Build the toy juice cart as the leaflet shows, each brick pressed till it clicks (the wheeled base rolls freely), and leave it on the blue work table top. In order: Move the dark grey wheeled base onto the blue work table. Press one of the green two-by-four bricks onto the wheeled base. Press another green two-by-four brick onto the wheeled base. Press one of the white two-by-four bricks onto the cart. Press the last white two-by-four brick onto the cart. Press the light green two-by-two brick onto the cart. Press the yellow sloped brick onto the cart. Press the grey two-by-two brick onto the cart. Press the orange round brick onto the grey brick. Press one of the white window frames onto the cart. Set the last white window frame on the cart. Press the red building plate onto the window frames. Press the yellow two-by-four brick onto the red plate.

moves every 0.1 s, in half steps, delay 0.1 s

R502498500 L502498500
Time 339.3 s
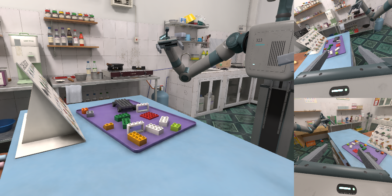C515 R540496523507528404401517498128e584544606 L598508372438535570578517561128e708532343

B504499504
B514498516
B527497531
B538496543
B547496553
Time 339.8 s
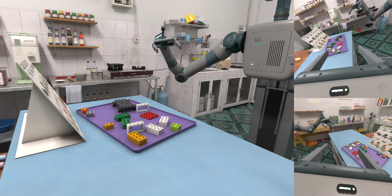C515 R532496511513528405402517492128e573544598 L600507364433535566573517566128e710532342

B552496559
B553496560
B549496556
B542496548
B532497537
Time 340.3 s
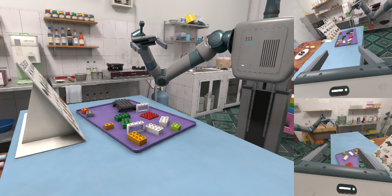C515 R507497464533528410406517471128e531544560 L605508335421535550558516580128e718532338

B519498523
hold
hold
hold
hold
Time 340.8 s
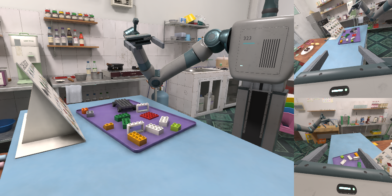C515 R504496453538528412408517466128e518544544 L609507329418535546553517583128e722532337

hold
hold
hold
hold
hold
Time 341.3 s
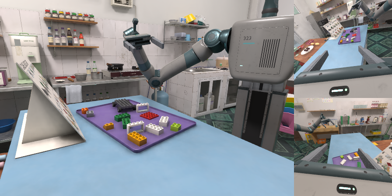C515 R504496452538528412408517466128e518544544 L609508328418535546553517583128e722532337

hold
hold
R500502500502502501500
R500504500503502502500
R497512501510506503500
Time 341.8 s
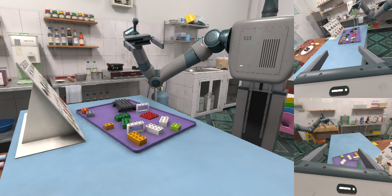C515 R503497452537529412407517466128e518544544 L608508328418535546553517583128e722532337

R494518499514508503500
R490528497522512506500
R487536495527514508500
R484544496532518509500
R481550496536520509500
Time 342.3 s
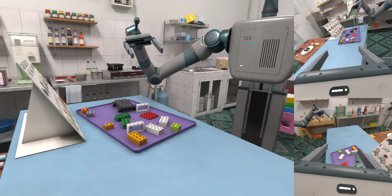C515 R501502451529543415404517476128e517540548 L609508328418535546553517583128e722532337

R481552496540522511500
R481554496540522511500
R480552498540522511500
R480554498540522511500e474450497
R479550500542522512500e470452488
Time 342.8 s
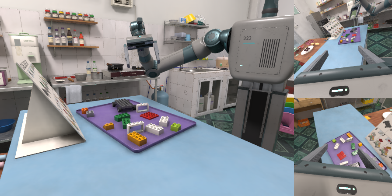C515 R497515450512569428401514497128e513528554 L609508328418535546553517583128e722532337

R479550500540522511500e469460473
R481544501537520512500e471464470
R486540501532518509500e474466472
R488532500527514508500e478466478
R490526501521512507500e483474481
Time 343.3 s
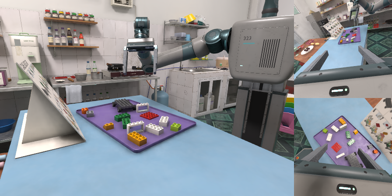C515 R492525449496587450401504515128e507519550 L608508328418535546553517583128e722532337

R494516503515508506500e487478486
R496510503510506503500e491482495
hold
hold
hold
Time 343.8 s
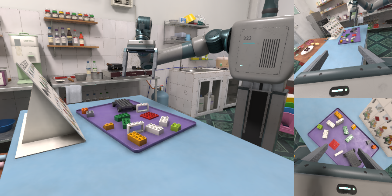C515 R491529449491591459402500520128e504514548 L609508328418535546553517583128e722532337

hold
hold
hold
R503496504
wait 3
R498502503500496500467
R493506508500492500500
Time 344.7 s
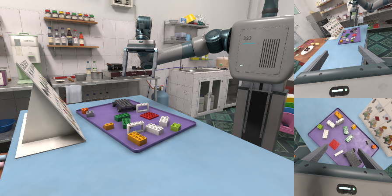C515 R491528449491591459402500520128e504513548 L609508328418535546553517583128e722532337

R487516515500486500500
R480524523500478500500
R471538532500468500500
R462546538498462499500
R455556544498456499500
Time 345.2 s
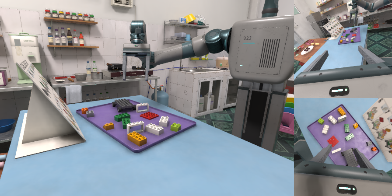C515 R487534453498591458400500504095e506513553 L609508328418535546553517583128e722532337

R454560545500454500500
R454564545499454502500
R457564544499456502500
R461558540499462502500
R470548533502468501500
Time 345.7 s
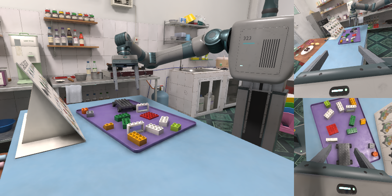C515 R476548463513590459405500470095e510514559 L609508328418535546553517583128e722532337

R480534523502478501500
R487522515502486501500
hold
R499504506
hold
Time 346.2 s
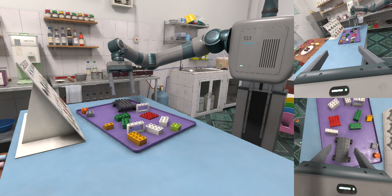C515 R472554467519590462410501457095e510516558 L608508328418535546553517583128e722532337

R502498501499500502500
hold
R502498501
hold
R502506501
R501516498
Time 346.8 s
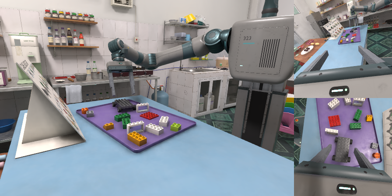C515 R472554467518591461410500457095e510516558 L609508328418535546553517583128e722532337

R501532498
R501546498500498500500
R500554500
R502552501
R502538501e507524495
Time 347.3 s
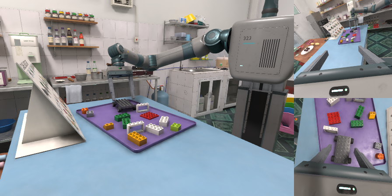C515 R472562467519591462410500456095e511519558 L609508328418535546553517583128e722532337

R502524501
hold
hold
hold
R502498501500500500460
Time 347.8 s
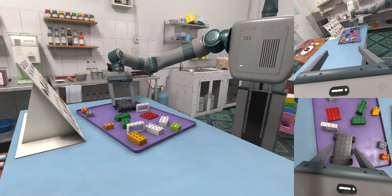C515 R472568467519590462410500456095e512522558 L608508328418535546553517583128e722532337

R502498501500500500460
R502498501500500500472
hold
hold
hold
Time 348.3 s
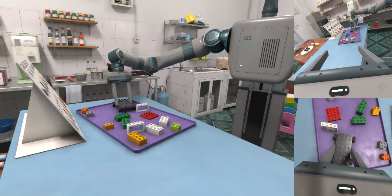C515 R472568467519590462410500456062e512522558 L609508329418535546553517583128e722532337

hold
R502494501
R502486501
R502474501
R502462501
R503448502
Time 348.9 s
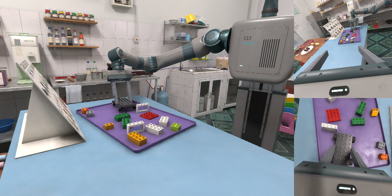C515 R472565467519591462410500456062e512521558 L608508329418535546553517583128e722532337

R503438499
R507430492500504500500
R511430481500506500500
R521436463500512500500
R528446447500516500500
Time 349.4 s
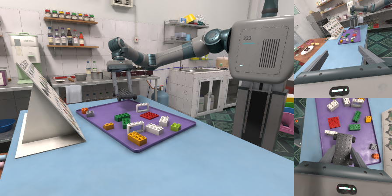C515 R473552465517591462409500459062e509517556 L608508329418535546553517583128e722532337

R539460426500522500500
R545470411498526499500
R553484394498532499500
R556492384498534499500e485544412
R559500379499536502500
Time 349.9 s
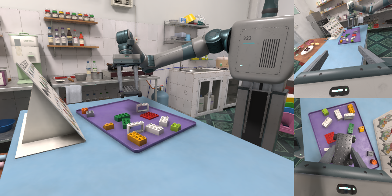C515 R482545446510591459403500477062e506519546 L608508329418535546553517583128e722532337

R561504378499536502500
R561508378497538501500
R560512380498538499500
R560514380498536499500
R560516380498536499500
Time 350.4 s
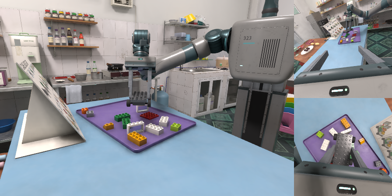C515 R495547419498591458400500506062e504529523 L609508328418535546553517583128e722532337

R560518380499536502500e508516376
R559520382499536502500e512510376
R558522384499536502500e519508376
R559526386498536499500e522500379
R559528386498536499500e526494379
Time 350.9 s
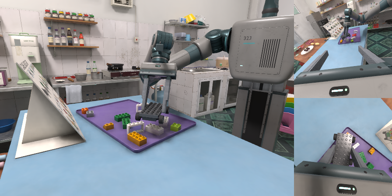C515 R508552392486591461406500533062e506533495 L609508328418535546553517583128e722532337

R556532387497536501500e526484384
R555534393497534501500e533486388
R551536400499532502500e533478397
R544536414497528501500e535484409
R535536430497522501500
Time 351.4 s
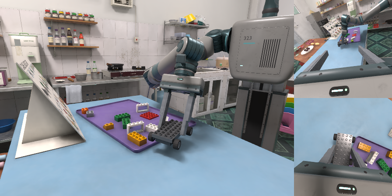C515 R520560368476591466418500557062e512530469 L609508328418535546553516583128e722532337

R526534450498516499500
R520530465500512500500
R513524482
R507518492
R500512500
